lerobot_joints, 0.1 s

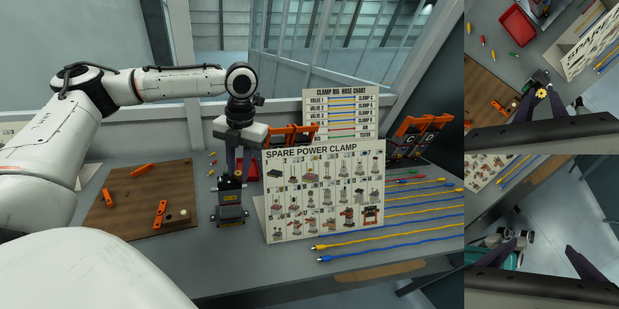R joints 144 76 -101 128 -52 113 -120, 260 -310 327, 0 0 -100, 0 -100 0, 128. L joints 110 52 -99 106 103 -93 61, 441 248 208, 1 0 -100, 13 -99 0, 33. Torso joints 375. Base. Head 36 36. Camera 141 51 540, 65 48 -59, 59 -81 0
{"right_j1.pos": 144.3, "right_j2.pos": 75.5, "right_j3.pos": -100.8, "right_j4.pos": 128.4, "right_j5.pos": -51.6, "right_j6.pos": 113.2, "right_j7.pos": -120.2, "right_grip.pos": 100, "left_j1.pos": 110.0, "left_j2.pos": 52.3, "left_j3.pos": -99.4, "left_j4.pos": 106.1, "left_j5.pos": 102.9, "left_j6.pos": -92.9, "left_j7.pos": 60.6, "left_grip.pos": 26, "t1.pos": 375.5, "forward.pos": 0.0, "left.pos": 0.0, "turn_left.pos": 0.0, "pan.pos": 36.0, "tilt.pos": 36.1}

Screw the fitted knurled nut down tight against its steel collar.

{"right_j1.pos": 144.4, "right_j2.pos": 75.5, "right_j3.pos": -100.7, "right_j4.pos": 128.3, "right_j5.pos": -51.5, "right_j6.pos": 113.3, "right_j7.pos": -120.3, "right_grip.pos": 100, "left_j1.pos": 112.1, "left_j2.pos": 52.3, "left_j3.pos": -102.1, "left_j4.pos": 105.9, "left_j5.pos": 104.3, "left_j6.pos": -91.4, "left_j7.pos": 88.4, "left_grip.pos": 26, "t1.pos": 375.0, "forward.pos": 0.0, "left.pos": 0.0, "turn_left.pos": 0.0, "pan.pos": 36.1, "tilt.pos": 36.1}
